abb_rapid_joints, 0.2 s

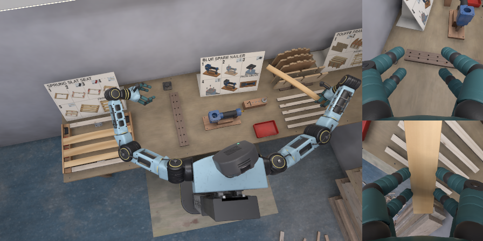R joints 85 67 -52 40 63 -109 12, 437 -656 247, 1 1 -100, 72 -70 0, 32, tips 19 -23 130, 19 25 131, -19 25 131, -19 -23 131. L joints 48 61 -16 73 113 -98 27, 522 361 298, 24 -78 -57, -95 -30 0, 51, tips 19 34 131, 19 -33 131, -19 -34 131, -19 34 131. Torso joints 702. Base. Camera -21 224 1400, 32 -3 -95, -7 -100 1
T_ROB_R: MoveAbsJ [84.9,66.9,-51.7,40.1,62.7,-108.8,12.3], vmax, fine, tool0;
T_ROB_R: g_MoveTo 31.6;
T_ROB_R: Set_thumb [18.6,-23.1,130.3];
T_ROB_R: Set_index [18.6,24.7,131.1];
T_ROB_R: Set_middle [-18.6,24.5,131.0];
T_ROB_R: Set_ring [-18.6,-23.2,130.7];
T_ROB_L: MoveAbsJ [48.3,60.8,-15.7,73.2,112.9,-97.8,26.6], vmax, fine, tool0;
T_ROB_L: g_MoveTo 51.1;
T_ROB_L: Set_thumb [18.5,33.9,130.7];
T_ROB_L: Set_index [18.6,-33.4,130.8];
T_ROB_L: Set_middle [-18.6,-34.3,130.6];
T_ROB_L: Set_ring [-18.6,34.3,130.8];
Set_torso [702.4];
Set_base [0.0,0.0,0.0];

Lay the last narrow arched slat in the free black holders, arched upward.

T_ROB_R: MoveAbsJ [84.4,67.5,-51.4,41.6,63.4,-109.2,13.1], vmax, fine, tool0;
T_ROB_R: g_MoveTo 17.0;
T_ROB_R: Set_thumb [18.6,-3.5,123.0];
T_ROB_R: Set_index [18.6,-7.3,117.1];
T_ROB_R: Set_middle [-18.6,-6.9,117.2];
T_ROB_R: Set_ring [-18.6,7.0,117.1];
T_ROB_L: MoveAbsJ [48.3,60.9,-15.6,72.6,113.0,-98.0,26.1], vmax, fine, tool0;
T_ROB_L: g_MoveTo 51.3;
T_ROB_L: Set_thumb [18.5,33.8,130.5];
T_ROB_L: Set_index [18.6,-33.6,130.7];
T_ROB_L: Set_middle [-18.6,-34.0,130.5];
T_ROB_L: Set_ring [-18.6,34.0,130.7];
Set_base [-0.6,11.7,0.2];
